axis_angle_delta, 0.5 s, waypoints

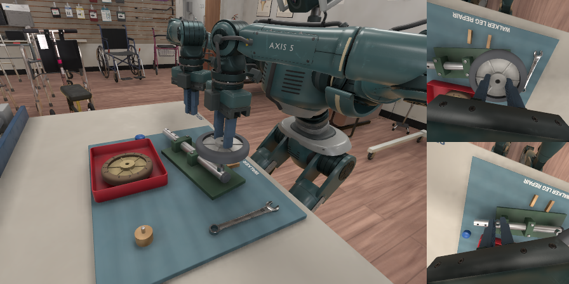R 400 -57 133, 0 -1 -100, -51 86 0, 12. L 409 154 141, 0 0 -100, 0 100 0, 33. Base. Camera 649 541 382, -42 -76 -48, -89 46 5

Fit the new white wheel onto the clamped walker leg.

right position: 0.0 0.0 0.0; gripper: 0.0
left position: 0.1 0.0 -3.5; rotation: -0.99 -0.09 0.14 0.1; gripper: 0.0
base: 0.0 0.0 0.0
